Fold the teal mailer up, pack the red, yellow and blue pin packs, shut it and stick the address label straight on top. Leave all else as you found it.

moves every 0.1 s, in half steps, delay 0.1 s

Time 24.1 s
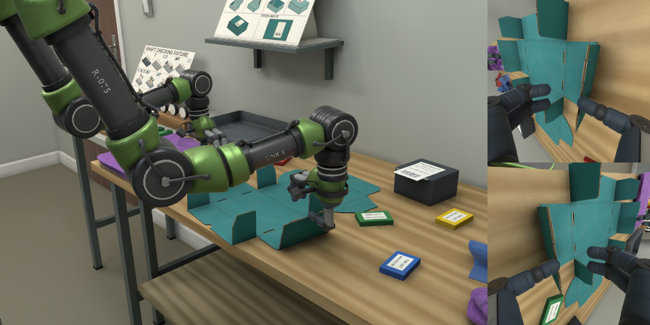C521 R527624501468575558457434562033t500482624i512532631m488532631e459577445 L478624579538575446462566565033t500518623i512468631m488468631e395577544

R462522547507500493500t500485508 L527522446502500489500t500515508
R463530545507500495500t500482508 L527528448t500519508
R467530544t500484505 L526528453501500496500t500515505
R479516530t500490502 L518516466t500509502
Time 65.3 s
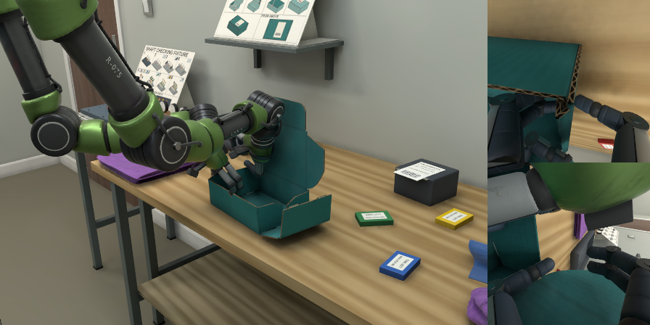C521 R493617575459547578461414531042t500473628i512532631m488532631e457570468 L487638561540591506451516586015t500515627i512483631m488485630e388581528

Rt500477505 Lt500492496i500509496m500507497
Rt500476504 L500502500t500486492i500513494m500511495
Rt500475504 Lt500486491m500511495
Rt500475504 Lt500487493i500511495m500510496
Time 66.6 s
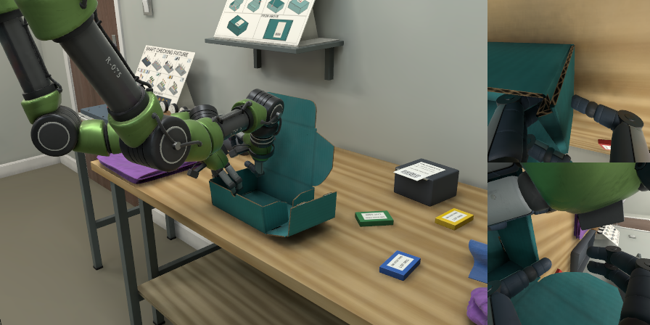C521 R493616575460548578460414532047t500468629i512532631m488532631e456570469 L487638561540591506451516586003t500510626i512489630m488490629e388581528

R501528492t500474504
R501528492 L498502500
hold
L498502500
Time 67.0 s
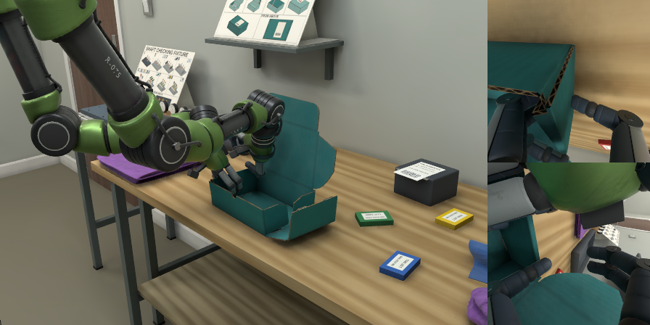C521 R494616574460548578460414532046t500469629i512532631m488532631e457571468 L487639561540591506451516586003t500509626i512488630m488490630e388581528

Rt500473504
hold
Lt500489494i500512492m500512492
R499528496
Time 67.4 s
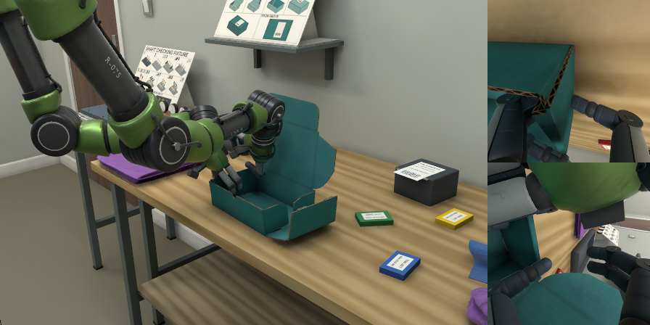C521 R494617574460547578460414532046t500469629i512532631m488532631e457571468 L487639561540591506451516586003t500509626i512488630m488490630e388581528

hold
R499530496 Lt500493496i500508495m500509495
Rt500472504 Lt500498499i500502499m500502499
Lt500501500i500499500m500499500
Rt500471503 Lt500502500i500498500m500498500
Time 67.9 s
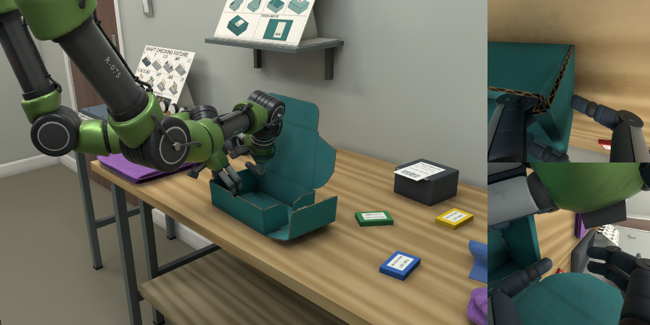C521 R494617574460548578460414532046t500469629i512532631m488532631e457571468 L487639561540591506451516586005t500510626i512487631m488488631e388581528

Lt500502500
hold
Rt500471503 Lt500503500i500497499m500497499
hold
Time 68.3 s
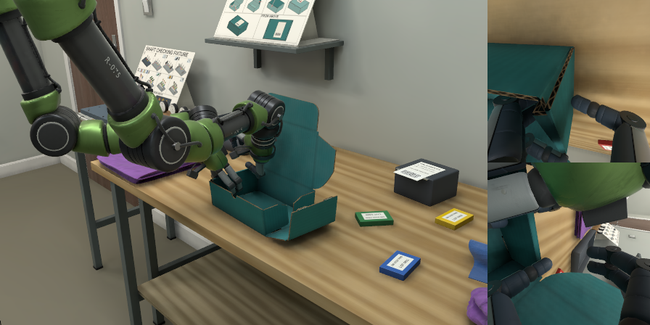C521 R494617574460548578460414532046t500469629i512532631m488532631e457571468 L486639561540591506451516586010t500512626i512485631m488486630e388581528

Rt500470503 Lt500501500
Lt500502501i500499500m500498500
Lt500503502
Lt500503503m500499501
Lt500503502
Rt500469503
hold
Lt500501501
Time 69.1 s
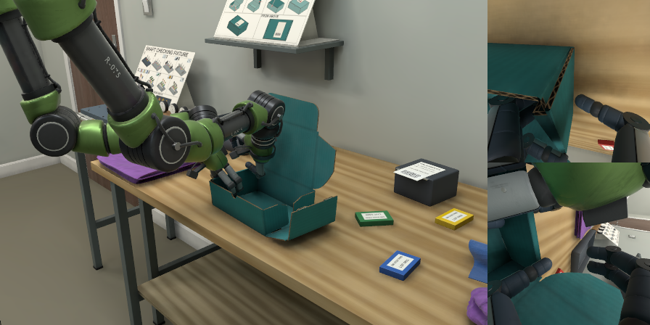C521 R494617574460548578460414532046t500469629i512532631m488532631e457571468 L486639561540591506451516586018t500518629i512483630m488483631e388581528

Rt500469502
hold
hold
L503504504
hold
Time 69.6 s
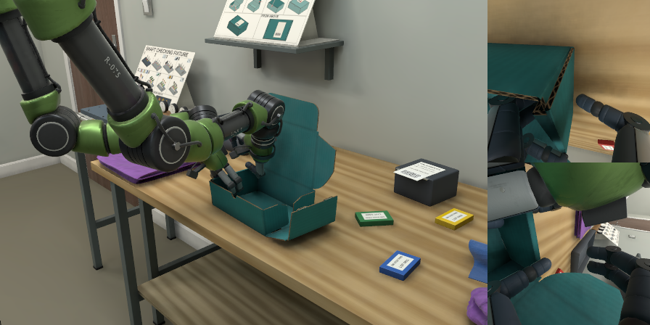C521 R494617574460548578460414532047t500468629i512532631m488532631e457570468 L486639561540591506451516586019t500518630i512483630m488483631e388581528

hold
hold
L500476500i500499500m500499500
L496450499498500498500
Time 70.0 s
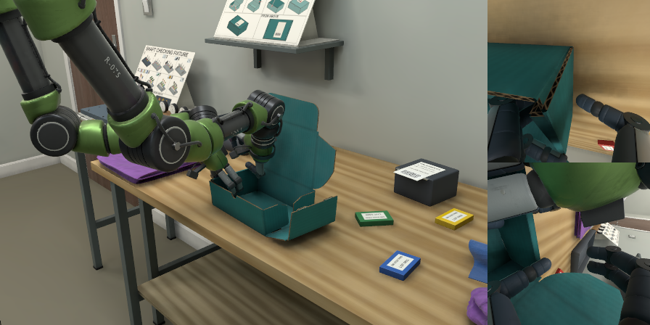C521 R494617574460548578460414532047t500468629i512532631m488532631e457571468 L486638561540591506451516586019t500519630i512483630m488483631e388581528

L493438497489502496500
Rt500471503 L492442499479502494500
L490450502470504493500
L491450504466504492500t500501500
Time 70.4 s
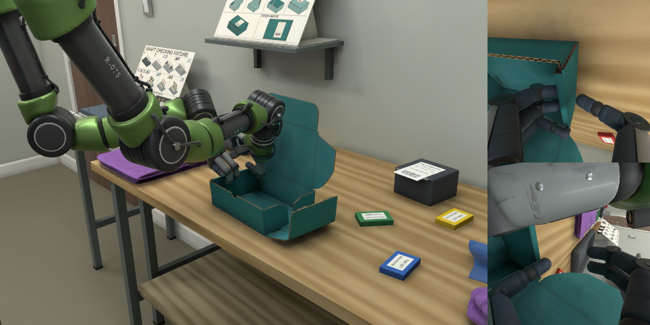C521 R494617574460548578460414532047t500468629i512532631m488532631e457570468 L485629560543590499452523585020t500518630i512482630m488482631e386581528

L495444515463504488500
L496440525462504482500t500502500i500499500m500499500
L486448523460504481500
L467466510460504479500t500503500i500497500m500497500
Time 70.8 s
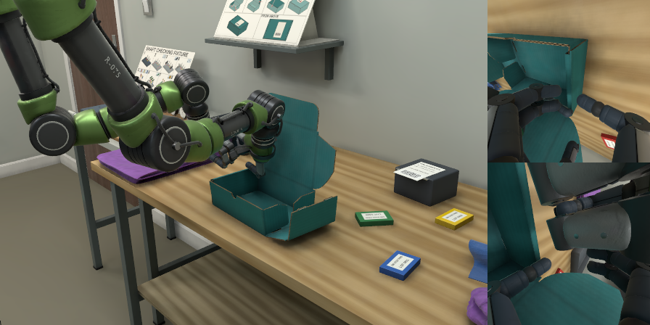C521 R494617574460548578460414532047t500468629i512532631m488532631e457570468 L484619562550584479457545578021t500520630i512482630m488482631e385581530

L443492490460504481500i500497500m500497500
L425512469462506480500t500503500i500496500m500496500
L418530448464508480500t500504500i500496500m500496500
L421544433466510482500i500496500m500496500
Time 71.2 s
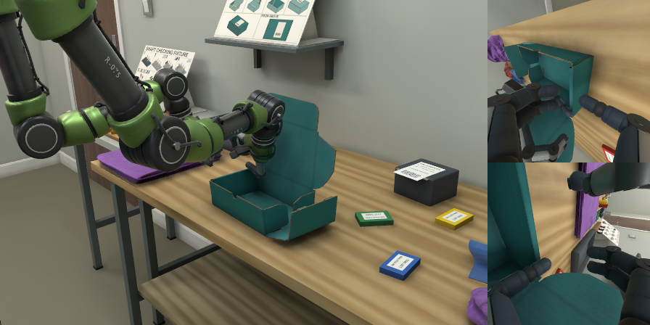C521 R494617574460548578460414532047t500468629i512532631m488532631e457571468 L474617559558570459466567566028t500523630i512478631m488478631e377583529

L445552418467512484500t500505500i500495500m500495500
L480550412469514485500
L533530425474516488500t500507500i500493500m500493500
L574510446481514493500
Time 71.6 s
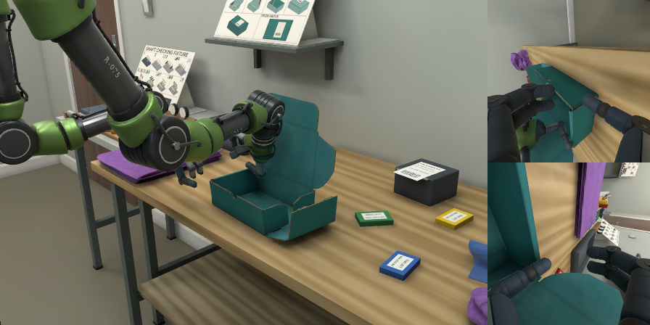C521 R494617574460548578460414532047t500468629i512532631m488532631e457570468 L466625543560553441479582553040t500529630i512472631m488472631e364583521

L572498473487510498500
L550498493
L525500506498502500500
L516502511
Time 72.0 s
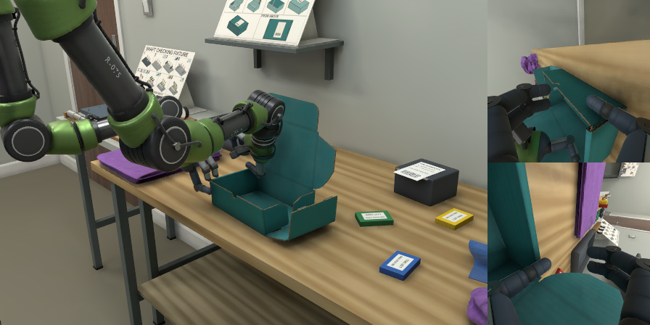C521 R494617574460548578460414532047t500468629i512532631m488532631e457570468 L476624540558549435482585549048t500533630i512468631m488468631e371583526

L516502511
L516502511
hold
Lt500501500
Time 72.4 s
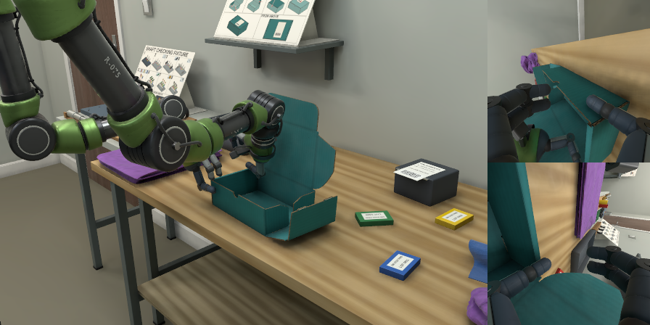C521 R494617574460548578460414532047t500468629i512532631m488532631e457570468 L477624541558549435482585549047t500532630i512468631m488468631e373583527

L507500505
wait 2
L488500510
L469498518t500502500
L457496532
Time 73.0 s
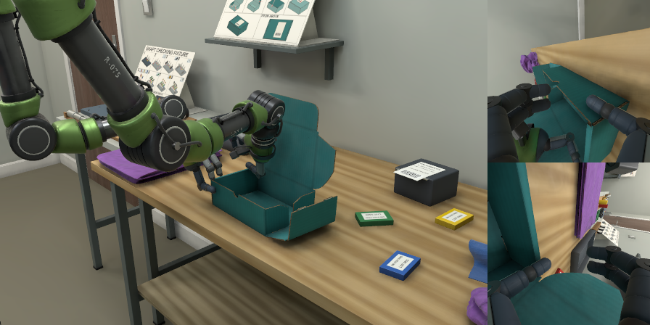C521 R494617574460547578460414532047t500468629i512532631m488532631e457570468 L477624542558549436482585549048t500533630i512468631m488468631e373583527

L456496540500502498500
L474498535503504485500t500500501i500499501
L490502524507508472500t500501502i500498502m500498502
L506504523510512464500
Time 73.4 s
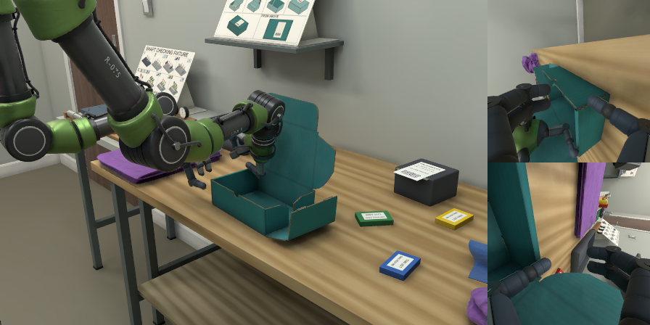C521 R494617574460548578460414532047t500468629i512532631m488532631e457570468 L470623548560547435487585550050t500534630i512468631m488468631e369583524

Rt500472503 L514506534511514459500t500502504i500497504m500497504
L521508547511514457500m500498503
L527508558513512457500t500503505i500497505m500497505
L534506565513512457500t500503505i500497505m500497505
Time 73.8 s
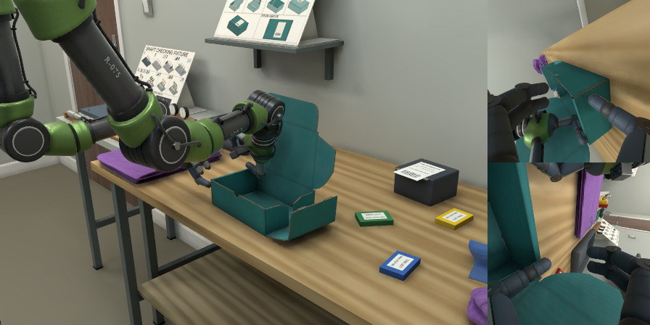C521 R494617574460548578460414532047t500468629i512532631m488532631e457570468 L471624552564538433509583555055t500536634i512464635m488465635e369583525

L541508568513512459500t500504505i500497505m500496505
L548506567515512459500t500505506i500496506m500495506
L556506563515512459500i500497505m500496505
L567506555515512459500t500507506i500494506m500494506
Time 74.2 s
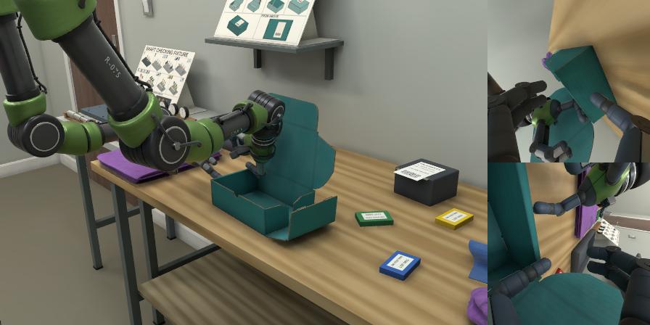C521 R494617574460548578460414532047t500468629i512532631m488532631e457570468 L479624565566525429537571560067t500542641i512459642m488458642e378582534

L575506548515514461500t500503504i500497504m500497504
L585506534515514461500t500509502i500491502m500492502
L589504521514512463500
L572502503510508474500t500505500
